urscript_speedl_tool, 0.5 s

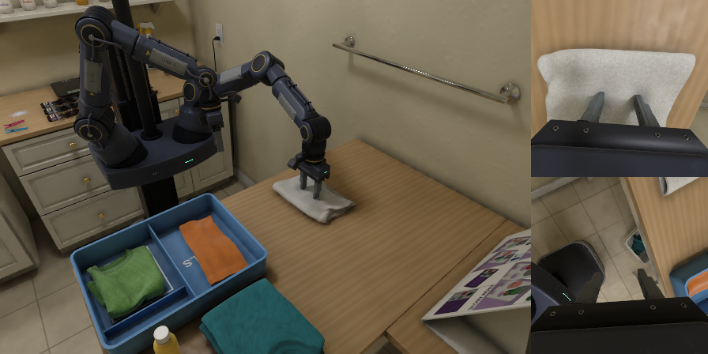R -159 611 980, 12 98 -17, 27 -19 -94, 60. L 142 706 852, 0 100 0, -60 0 80, 50. Base. Camera 733, 0 61 79, 100 0 0

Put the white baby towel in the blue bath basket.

speedl(in_tool([0.000, 0.000, 0.000, 0.00, 0.00, 0.00]), a=5) # right
rq_move(115) # right
speedl(in_tool([-0.001, 0.052, 0.001, 0.00, 0.00, 0.00]), a=5) # left
rq_move(138) # left
set_base([0.000, 0.000, 0.000])
